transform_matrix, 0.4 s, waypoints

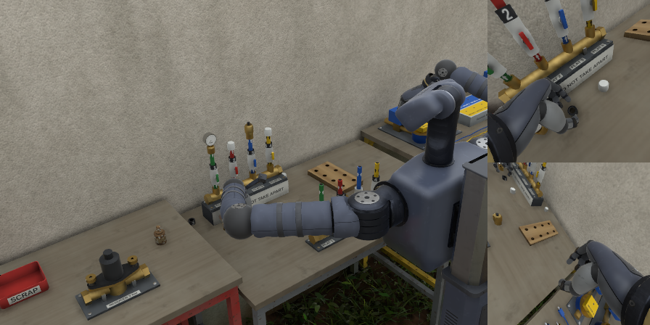R 502 -390 254, 0 1 -100, 87 49 0, 23, tips 15 21 124, 15 73 126, 6 43 74, -10 40 66, -22 39 59. L 622 256 44, -8 -30 -95, -97 26 0, 21, tips 15 -22 124, 15 -72 126, 7 -43 74, -10 -40 66, -21 -39 59. Base. Camera -756 1034 1173, 75 -42 -50, -53 -85 -8
right matrix: -0.493 0.870 0.002 0.502 0.870 0.493 0.006 -0.390 0.004 0.005 -1.000 0.254; gripper: 0.023; thumb: 0.015 0.021 0.124; index: 0.015 0.073 0.126; middle: 0.006 0.043 0.074; ring: -0.010 0.040 0.066; little: -0.022 0.039 0.059
left matrix: -0.243 -0.967 -0.077 0.622 -0.920 0.255 -0.298 0.256 0.308 -0.002 -0.951 0.044; gripper: 0.021; thumb: 0.015 -0.022 0.124; index: 0.015 -0.072 0.126; middle: 0.007 -0.043 0.074; ring: -0.010 -0.040 0.066; little: -0.021 -0.039 0.059
base: 0.000 0.000 0.000

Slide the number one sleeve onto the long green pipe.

right matrix: -0.493 0.870 0.002 0.502 0.870 0.493 0.006 -0.390 0.004 0.004 -1.000 0.254; middle: 0.006 0.044 0.074; little: -0.021 0.039 0.059
left matrix: -0.243 -0.967 -0.076 0.627 -0.920 0.254 -0.298 0.258 0.307 -0.003 -0.952 0.019; gripper: 0.012; thumb: 0.015 -0.028 0.124; index: 0.015 -0.065 0.126; little: -0.021 -0.040 0.059
